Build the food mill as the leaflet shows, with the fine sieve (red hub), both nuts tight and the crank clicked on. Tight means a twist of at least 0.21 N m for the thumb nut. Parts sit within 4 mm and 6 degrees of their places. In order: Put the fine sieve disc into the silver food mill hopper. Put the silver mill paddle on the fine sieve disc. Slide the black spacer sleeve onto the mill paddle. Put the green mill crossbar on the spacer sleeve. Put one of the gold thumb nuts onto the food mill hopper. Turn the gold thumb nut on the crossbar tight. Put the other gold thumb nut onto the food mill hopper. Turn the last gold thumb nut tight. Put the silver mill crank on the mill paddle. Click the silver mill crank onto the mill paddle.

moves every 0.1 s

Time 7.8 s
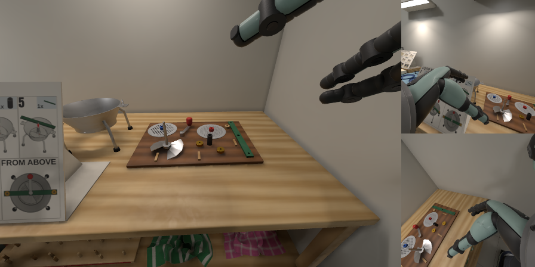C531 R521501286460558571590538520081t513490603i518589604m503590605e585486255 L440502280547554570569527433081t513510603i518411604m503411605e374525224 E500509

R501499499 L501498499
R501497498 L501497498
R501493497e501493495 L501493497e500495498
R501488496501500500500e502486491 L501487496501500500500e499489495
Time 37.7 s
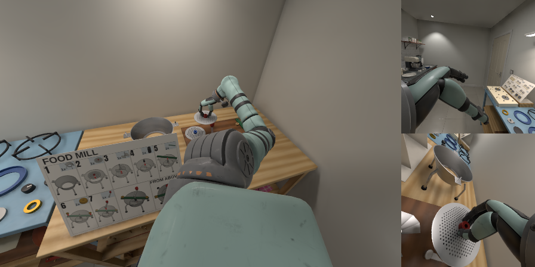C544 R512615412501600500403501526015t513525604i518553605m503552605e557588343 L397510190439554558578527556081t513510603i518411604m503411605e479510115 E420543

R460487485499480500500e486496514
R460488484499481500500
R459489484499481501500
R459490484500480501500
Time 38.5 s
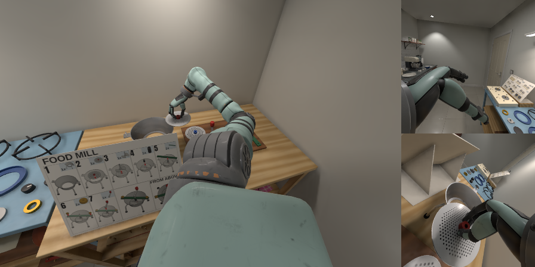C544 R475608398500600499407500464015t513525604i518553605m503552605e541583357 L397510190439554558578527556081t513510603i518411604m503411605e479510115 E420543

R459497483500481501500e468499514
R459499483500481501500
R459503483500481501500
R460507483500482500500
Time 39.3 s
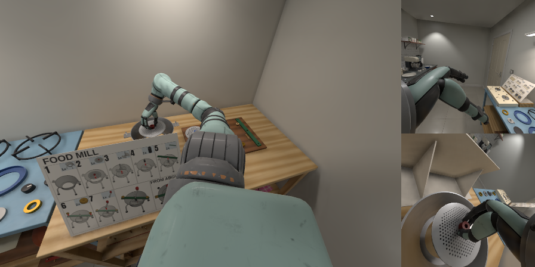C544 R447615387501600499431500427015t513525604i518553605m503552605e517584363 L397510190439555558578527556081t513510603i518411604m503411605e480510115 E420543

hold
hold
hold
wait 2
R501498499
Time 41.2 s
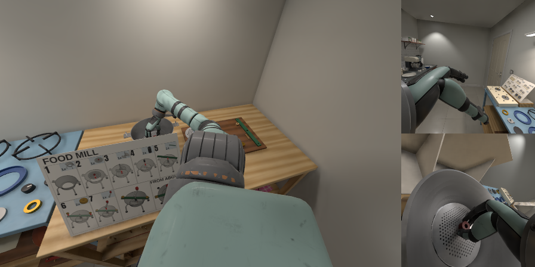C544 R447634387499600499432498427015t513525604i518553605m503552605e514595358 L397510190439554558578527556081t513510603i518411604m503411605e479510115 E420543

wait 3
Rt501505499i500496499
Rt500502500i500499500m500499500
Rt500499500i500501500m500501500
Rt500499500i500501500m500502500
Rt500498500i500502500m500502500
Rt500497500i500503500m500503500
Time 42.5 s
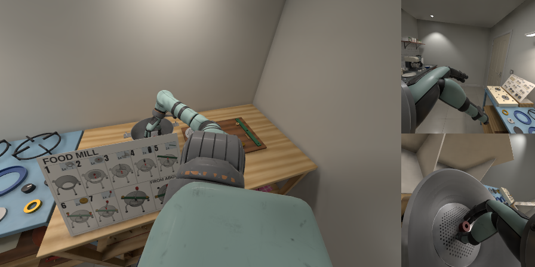C544 R447634387499600499432499427032t513516604i518561605m503561606e514595358 L397510190439554558578527556081t513510603i518411604m503411605e479510115 E420543

hold
Rt500497500
hold
Rt500499500
R500497499
R500490499t500501500i500499500
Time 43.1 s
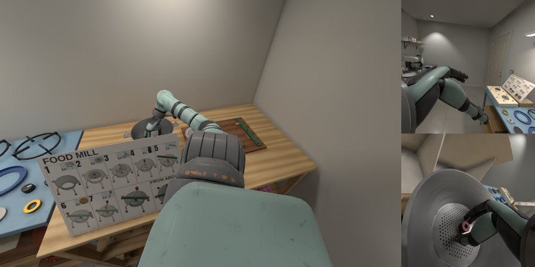C544 R447633387499600499432499427035t513513604i518561605m503561606e514595358 L397510190439554558578527556081t513510603i518411604m503411605e479510115 E420543

R501481500500501501500t500506499i500497499m500498499
R503470500501502502500t501509499i499495499m500497499
R505461498501503504500t500501500i500501500m500500499
R508458498502506508500t500499501m500502500e522494500
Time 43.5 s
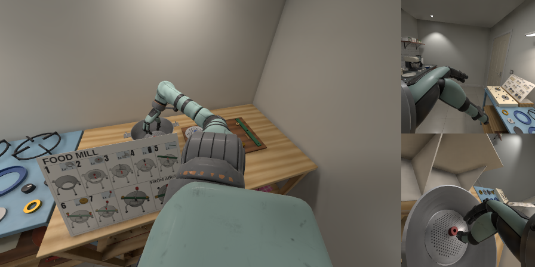C544 R448620387494600501429497430028t513519604i518559605m503560605e519590360 L397510190439554558578527556081t513510603i518411604m503411605e479510115 E420543

R511461498503510512500e526503493
R514470498503511514500e527511487
R516480498503512514500e525517482
R518487498503513513500e523522477
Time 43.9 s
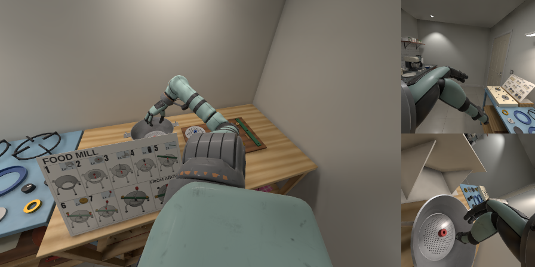C544 R454608386475596509419485443032t513517605i518561605m503562605e530594355 L397510190439554558578527556081t513510603i518411604m503411605e479510115 E420543

R520491498503513513500
R523495498503513513500
R525497498503514512500
R526499497503514511500
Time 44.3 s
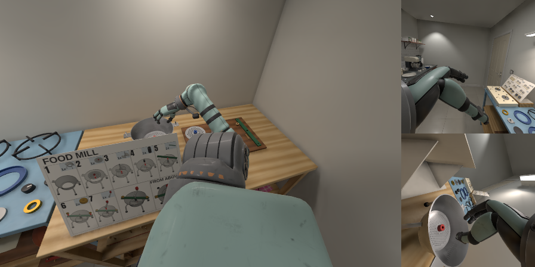C544 R463606386460589521413471459032t513517605i518561605m503562605e539605341 L397510190439554558578527556081t513510603i518411604m503411605e479510115 E420543

R527501497503514511500
R528503497503514512500e505525458
R529504497502514512500e501523458
R531505497501514510500e501518459
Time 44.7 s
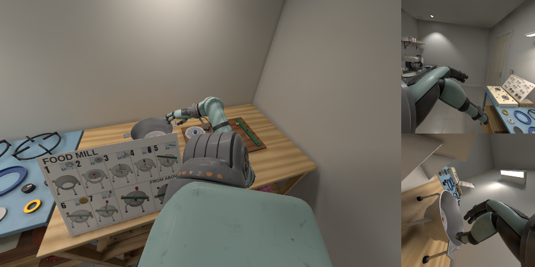C544 R476608385451580534413457477032t513517605i518561605m503562605e543616323 L397510190439554558578527556081t513510603i518411604m503411605e479510115 E420543

R532505497499515509500e501514461
R533505498497516507500e503510464
R534506498496517504500e505506469
R531505498494516500500e507502475
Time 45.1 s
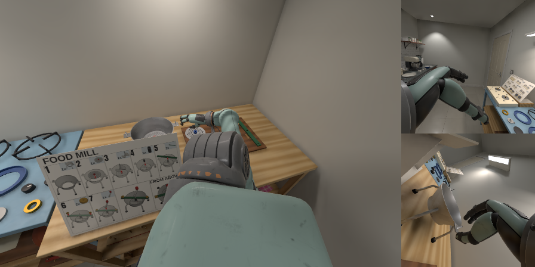C544 R491610385454578542414449501032t513517605i518561605m503562605e544620307 L397510190439554558578527556081t513510603i518411604m503411605e479510115 E420543

R528505499492515497500
R526504500491515494500
R524504499491515493500
R524503499491515493500
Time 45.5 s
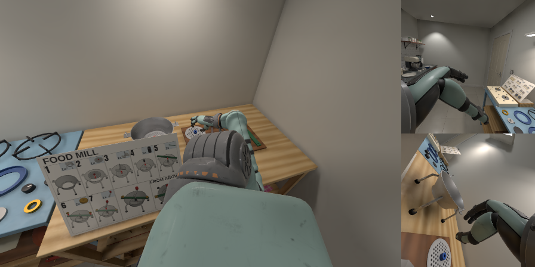C544 R503613384470587540414458527032t513517605i518561605m503562605e549618301 L397510190439554558578527556081t513510603i518411604m503411605e479510115 E420543

R524503500491514493500e512493495
R523503500491514493500e510494497
R522503500491515493500e511493497
R522503500491515492500e512492498
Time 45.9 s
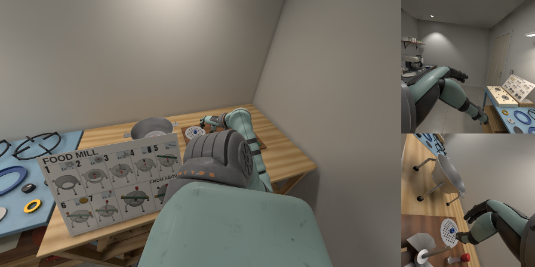C544 R514615384488594532419472551032t513517605i518561605m503562605e554615299 L397510190439554558578527556081t513510603i518411604m503411605e479510115 E420543

R522503500492514492500
R519502500494512493500
R515501500495510494500
R508500500497506496500
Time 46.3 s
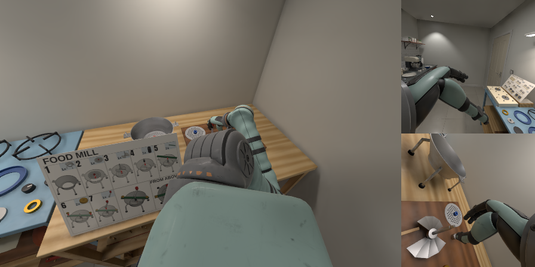C544 R523616384502597524427485567032t513517605i518561605m503562605e559612299 L397510190439554558578527556081t513510603i518411604m503411605e479510115 E420543

hold
R499499500
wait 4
R498500501
hold
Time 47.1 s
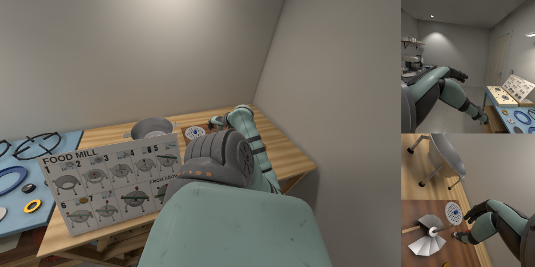C544 R523617384503597524427486567032t513517605i518561605m503562605e559612299 L397510190439554558578527556081t513510603i518411604m503411605e479510115 E420543

hold
hold
R497504502495500501500
R495511504489500502500
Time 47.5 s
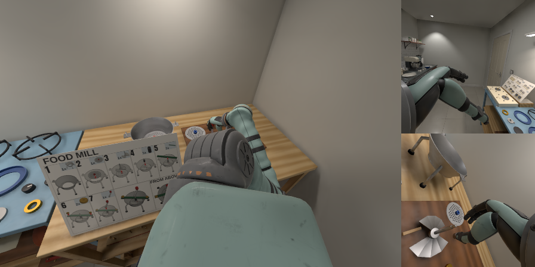C544 R522618384502598521427487567032t513517605i518561605m503562605e560611300 L397510190439554558578527556081t513510603i518411604m503411605e479510115 E420543

R494521505486500501500e501497516
R494528505486500501500e496502514
R495529504490500501500e492505507
R497525502494500501500e491507500
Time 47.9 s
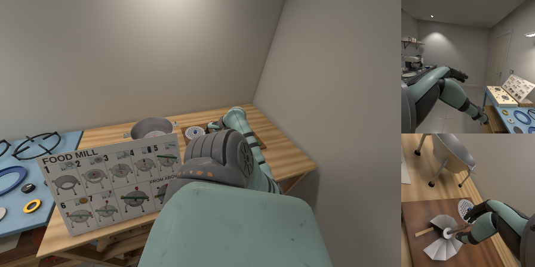C544 R520631385500600501427499569032t513517605i518561605m503562605e558611305 L397510190439554558578527556081t513510603i518411604m503411605e479510115 E420543

R499519500
R499513499
R499506499
hold
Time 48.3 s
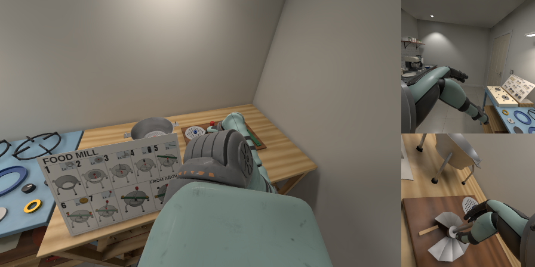C544 R520636385500600500427500569032t513517605i518561605m503562605e556614304 L397510190439554558578527556081t513510603i518411604m503411605e479510115 E420543

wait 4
R500498500
hold
hold
R500499501
hold
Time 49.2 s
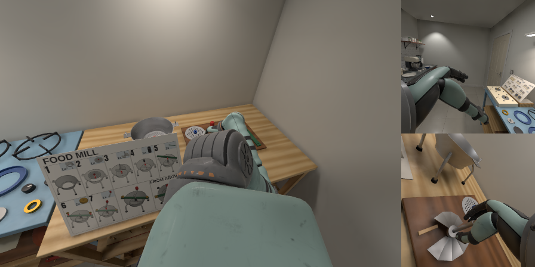C544 R520636386500600500427500569032t513517605i518561605m503562605e556614304 L397510190439554558578527556081t513510603i518411604m503411605e479510115 E420543

Rt500504500i500498500m500498500
Rt500506500i500496500m500496500
Ri500496500m500496500
Rt500505500i500496500m500496500
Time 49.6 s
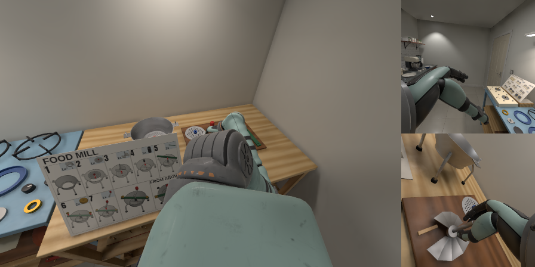C544 R520636386500600500427500569023t513522605i518557605m503558605e556614305 L397510190439554558578527556081t513510603i518411604m503411605e479510115 E420543

Rt500504500i500496500m500496500
Rt500504500i500496500m500496500
Rt500504500i500496500m500496500
Rt500505500i500495500m500496500
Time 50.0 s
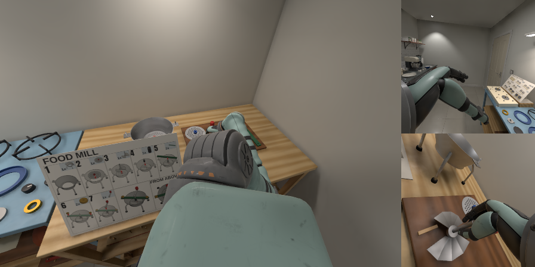C544 R520636386500600500427500569013t513527605i518552605m503553605e556614305 L397510190439554558578527556081t513510603i518411604m503411605e479510115 E420543

Rt500505500i500495500m500496500
Rt500505500i500495500m500495500
Rt499500500i500495500m500495500
Ri500499500m500495500
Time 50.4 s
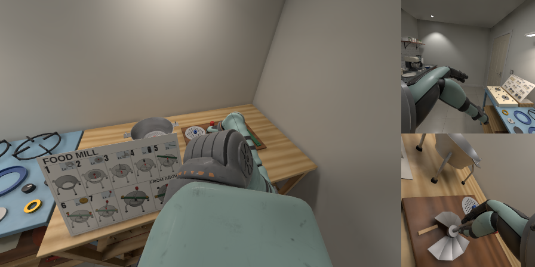C544 R520636386500600500427500569006t513529605i518548606m503548605e556614305 L397510190439554558578527556081t513510603i518411604m503411605e479510115 E420543

Rm500495500
Rm500495500
Rt501505499i499496499m500500499
Rt501510497i499494498m500500499
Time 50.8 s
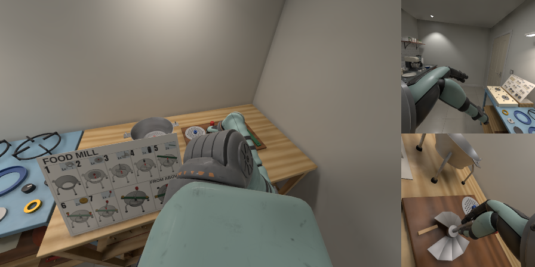C544 R520636386500600500427500569004t513529605i518547605m503545605e556614304 L397510190439554558578527556081t513510603i518411604m503411605e479510115 E420543

R499497500t501509497m500501499
R499491500m501499499
R500484499i500494498
R500473499500497500500m500498499
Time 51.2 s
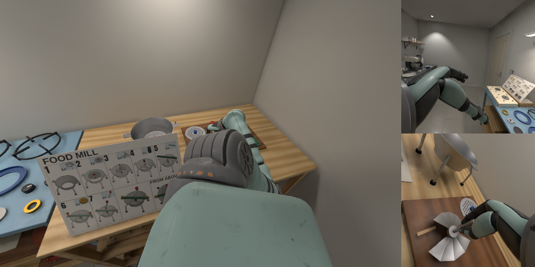C544 R520631385500600500427500568003t513531604i518547605m504546605e558612305 L397510190439554558578527556081t513510603i518411604m503411605e479510115 E420543

R499464500500494500500t501508498e518481516
R499457500500489500500m500496498e521474522
R499453500499484500500t500509497i499495498e524467525
R499453500499481500500t500509497m501494497e522463526
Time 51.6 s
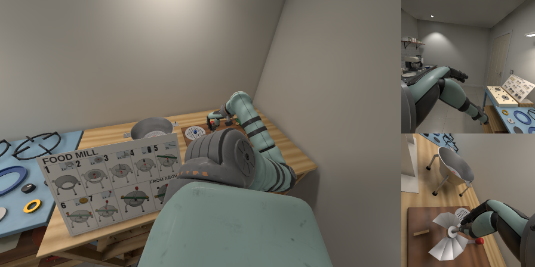C544 R520613385500600500415500553000t514533604i518543604m503547605e567601314 L397510190439554558578527556081t513510603i518411604m503411605e479510115 E420543

R497456500500481500500e517464525
R491461500500481501500
R486467500500481501500
R480473500500481500500
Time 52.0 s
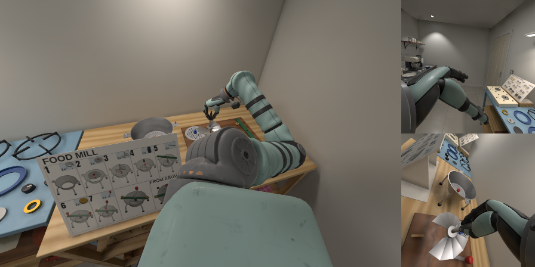C544 R516597385500600500404500526000t514533604i517543604m503547605e572586325 L397510190439554558578527556081t513510603i518411604m503411605e479510115 E420543

R475478501500481500500
R470483501500482500500e488486529
R466487500500482500500t498508497e484490529
R462490500500481500500e480491530
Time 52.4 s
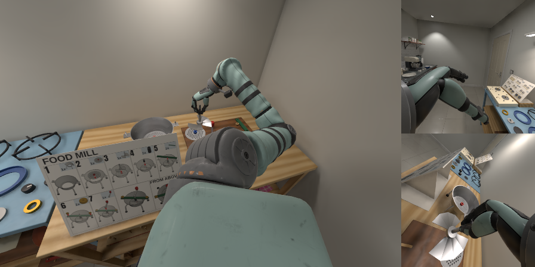C544 R502591386501600500400501498000t514533604i517543604m503547605e567579337 L397510190439554558578527556081t513510603i518411604m503411605e479510115 E420543

R460492500500481500500
R457494500500482501500
R456496500500482501500
R456496500500481500500
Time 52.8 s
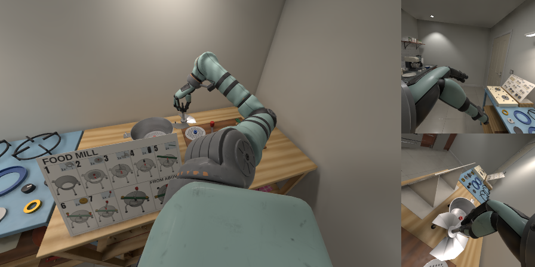C544 R484590386500600499405500469000t513533604i517543604m503547605e556575351 L397510190439554558578527556081t513510603i518411604m503411605e479510115 E420543

R456496500500481500500t498508497i500498500e463492527
R456497500501482501500
R456497500501482501500
R456497499500482501500
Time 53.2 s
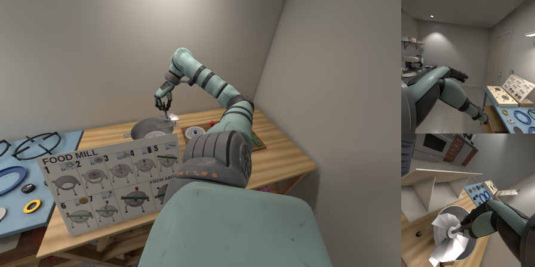C544 R464589386501600499417500444000t513532604i518543605m503547605e539570362 L397510190439554558578527556081t513510603i518411604m503411605e479510115 E420543

R458500499500482501500
R463512500501484501500
R468526500501486501500
R478537499501491501500
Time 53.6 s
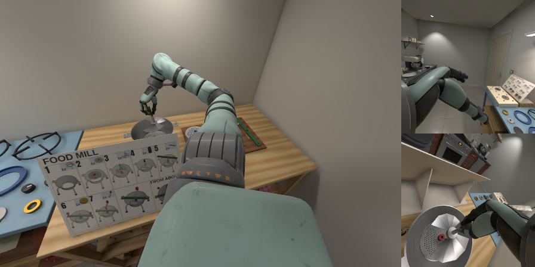C544 R449597387501600499433500426000t513532604i518543605m503547605e523567367 L397510190439554558578527556081t513510603i518411604m503411605e479510115 E420543

R488542499501496501500
R494537498500498501500
R498526498t497508497i500499499m500492496
R500513498e498514496
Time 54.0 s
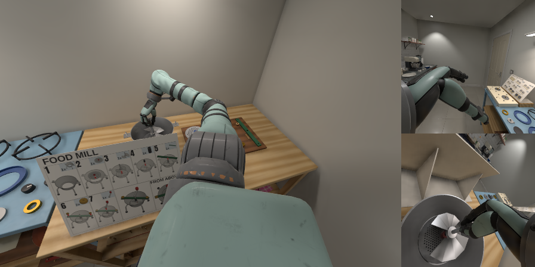C544 R447612387501600499435500424000t513532604i518543604m503547605e518577366 L397510190439555558578527556081t513510603i518411604m503411605e479510115 E420543

hold
hold
hold
hold
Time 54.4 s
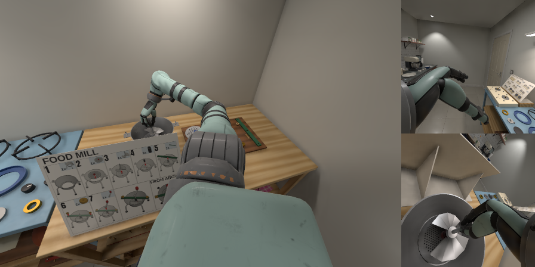C544 R447612387500600499435500424000t512533604i518543604m502547605e518578365 L397510190439554558578527556081t513510603i518411604m503411605e479510115 E420543

hold
hold
R501497498
hold
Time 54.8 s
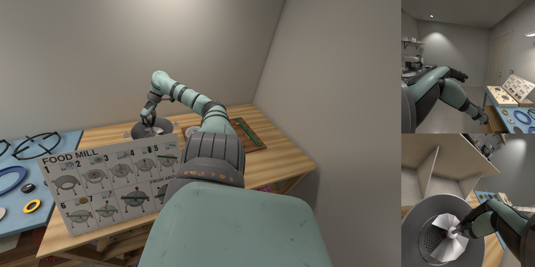C544 R447612386500600499435500424000t512533604i518543604m502547605e518578365 L397510190439554558578527556081t513510603i518411604m503411605e479510115 E420543

hold
R501498499
Rm502491495
R501498499500503501500
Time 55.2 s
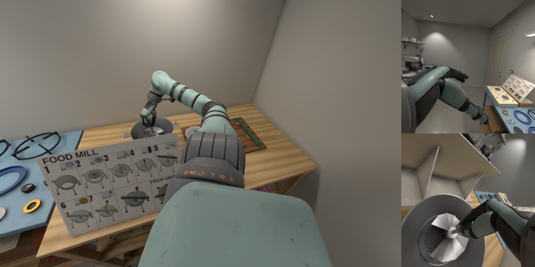C544 R447612387500600499434499425000t512532604i518543604m503547605e518578365 L397510190439554558578527556081t513510603i518411604m503411605e479510115 E420543

R501498499501507501500m501492496
R502498498501511501500m500493497
R503498498500515502500
R503498498500516502500i500500501m500492496
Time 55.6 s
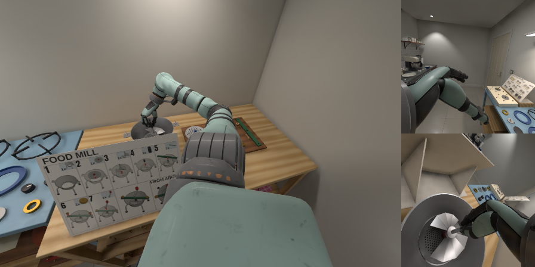C544 R448613386498600500421498438000t512532604i518543604m503547606e523581363 L397510190439554558578527556081t513510603i518411604m503411605e479510115 E420543

R502499498500515502500m501491495
R501500498499513501500
R501500499500509501500
R500502499500505499500i500499499m500493496
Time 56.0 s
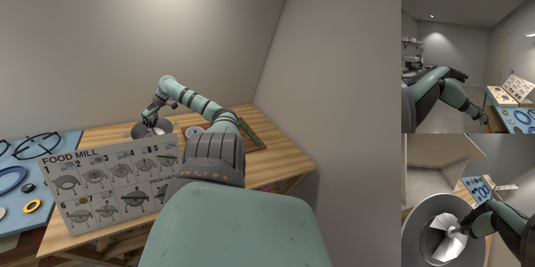C544 R448614386496600500412497452001t512532604i518543605m504547605e528583361 L397510190439554558578527556081t513510603i518411604m503411605e479510115 E420543

R498503499499502497500
R498502500499500497500
Rm500491495
R500498499
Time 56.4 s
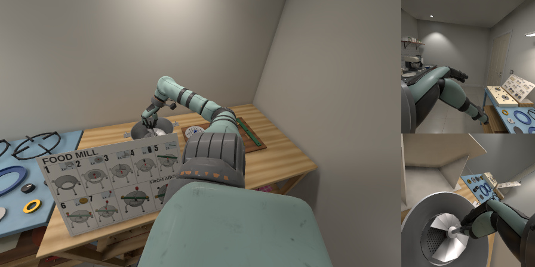C544 R447615386500600499412499453000t512532604i518543604m503547605e527583362 L397510190439554558578527556081t513510603i518411604m503411605e479510115 E420543

hold
hold
hold
hold
R499498498
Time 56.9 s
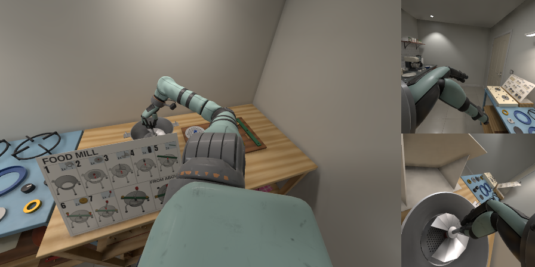C544 R447615386500600499412499453000t512532604i518543604m503547605e527583362 L397510190439554558578527556081t513510603i518411604m503411605e479510115 E420543

hold
hold
hold
R502500499500500501500
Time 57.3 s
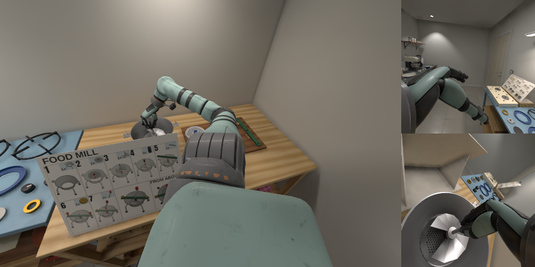C544 R447615386500600499412499453000t512532604i518543604m503547605e527583362 L397510190439554558578527556081t513510603i518411604m503411605e479510115 E420543

R503502498500500503500
R502503498
R501502499500500501500
R501501499
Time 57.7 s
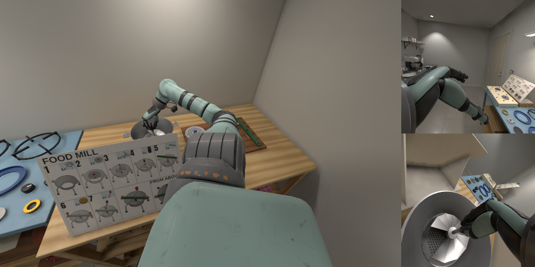C544 R447617386497600499412497453000t512532604i518543604m503547605e527585361 L397510190439554558578527556081t513510603i518411604m503411605e479510115 E420543

hold
hold
R500498499t499506498i499500500m501494497
Rt500502499i499500500m500498499
Rt500499500i500501500m500501500
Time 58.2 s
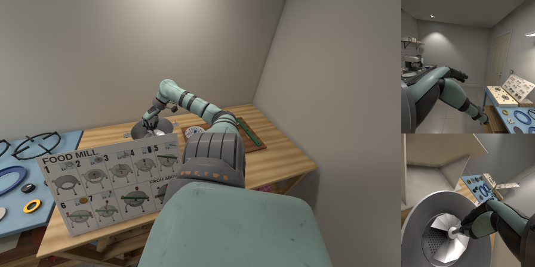C544 R448617386497600499412497453002t512531604i517543605m503548605e528585360 L397510190439554558578527556081t513510603i518411604m503411605e479510115 E420543

Rt500499500i501501500m500501500
Rt500498500i501502500m500502500
Rt500497500i500503500m500502500
Rt500494500i500508500m500506500
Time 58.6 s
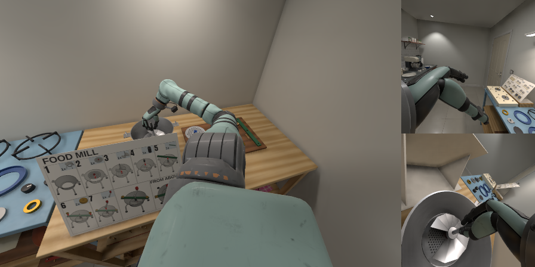C544 R448617386497600499412497453007t512529604i518546604m503550605e528585361 L397510190439554558578527556081t513510603i518411604m503411605e479510115 E420543

Rt500489500i500514501m500511500
Rt500488500i500516501m500512500
hold
hold
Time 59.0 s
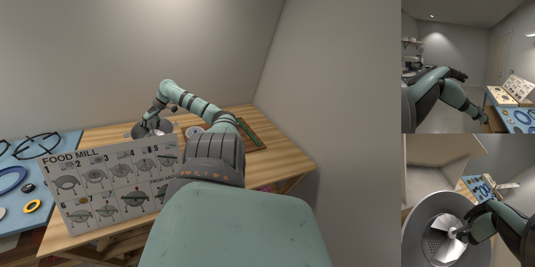C544 R448617386497600499412497453033t512517604i518562605m503563605e528585361 L397510190439554558578527556081t513510603i518411604m503411605e479510115 E420543

hold
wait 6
R500497499
R500489499
R501480499
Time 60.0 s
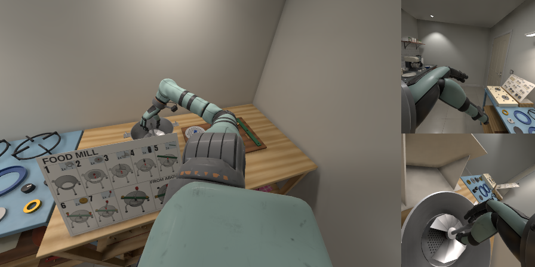C544 R447616386497600499412497453035t512516604i518563605m503563605e528584361 L397510190439554558578527556081t513510603i518411604m503411605e479510115 E420543

R502469499500501501500
R503458499501502503500
R506451499501504505500e510483503
R510448499502506507500e513488500
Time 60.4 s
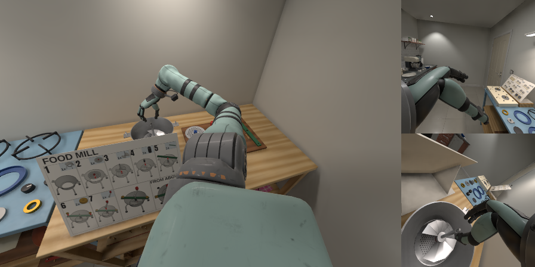C544 R449599386493600500410494456035t512516604i518563605m503563605e531577363 L397510190439554558578527556081t513510603i518411604m503411605e479510115 E420543

R514454500502509510500e518497495
R517462500502511513500
R521471500503512514500
R523480501503513514500
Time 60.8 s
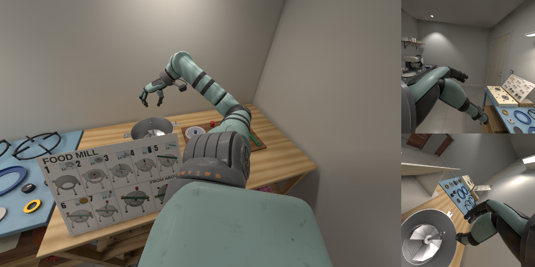C544 R455583386475597507407479470035t512516604i518563605m503563605e540579359 L397510190439554558578527556081t513510603i518411604m503411605e479510115 E420543

R527486501502514513500
R530490501501514511500
R532493501501515511500
R534495502501515511500
